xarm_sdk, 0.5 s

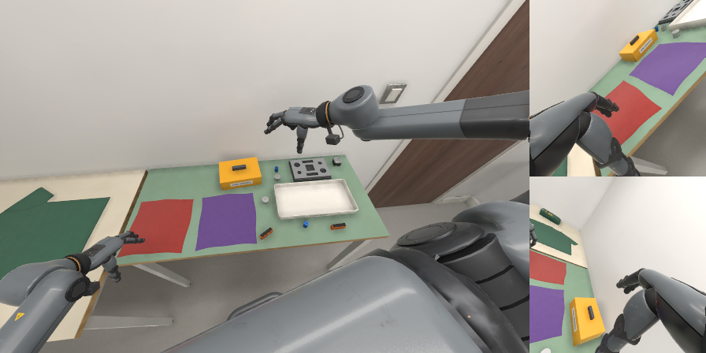R 510 -246 382, 27 18 -94, 74 58 33, 96, tips 17 -13 122, 29 106 123, 6 107 125, -13 40 67. L 429 327 128, -1 1 -100, -90 44 2, 96, tips 17 13 122, 29 -106 123, 6 -107 125, -13 -41 67. Base. Camera 122 -28 739, 59 -23 -78, -36 -93 0
right.set_servo_cartesian([509.7, -246.3, 382.0, 160.9, 1.2, 127.7])
right.set_gripper_position(850)
right.move_thumb(16.8, -12.9, 121.9)
right.move_index(29.1, 106.0, 123.5)
right.move_middle(5.6, 107.0, 124.6)
right.move_ring(-13.1, 40.2, 67.1)
left.set_servo_cartesian([428.9, 327.1, 128.5, 179.1, 0.0, -116.1])
left.set_gripper_position(850)
left.move_thumb(16.9, 12.9, 121.9)
left.move_index(29.1, -106.0, 123.5)
left.move_middle(5.6, -107.0, 124.6)
left.move_ring(-13.1, -40.6, 66.7)
base.move(0.0, 0.0, 0.0)

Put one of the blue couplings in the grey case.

right.set_servo_cartesian([535.7, -247.8, 331.8, 154.8, 8.0, 121.6])
right.move_thumb(16.8, -12.7, 121.9)
right.move_index(29.1, 105.9, 123.5)
right.move_ring(-13.0, 40.2, 67.7)
left.set_servo_cartesian([428.7, 327.0, 128.6, 179.1, 0.0, -116.1])
left.move_thumb(16.8, 12.6, 122.0)
left.move_middle(5.6, -106.9, 124.6)
left.move_ring(-13.0, -40.6, 66.6)
